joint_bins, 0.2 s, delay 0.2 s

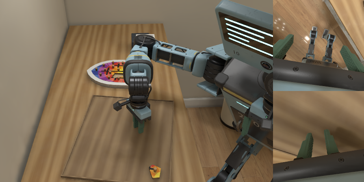R joints 132 74 -95 124 -86 92 59, 419 -349 64, 0 0 -100, -17 -99 0, 27. L joints 140 27 -60 114 -58 116 -81, 350 107 289, 0 0 -100, 0 -100 0, 110. Torso joints 331. Base. Camera 1004 322 915, -52 -61 -60, -76 66 -1

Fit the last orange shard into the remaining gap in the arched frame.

130 98 124 116 130 123 161 63 128 128 128 128 128 128 128 255 128 128 128 128
